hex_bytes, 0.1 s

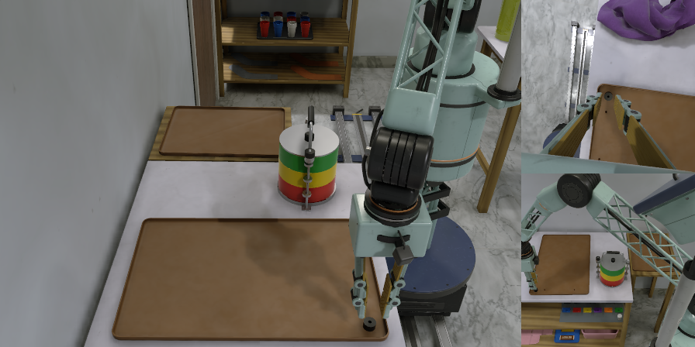R 214 795 667, 0 100 0, -100 0 1, 32. Base. Camera 867, 0 59 81, 100 0 0

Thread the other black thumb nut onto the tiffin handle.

801800898800800800D12800800800
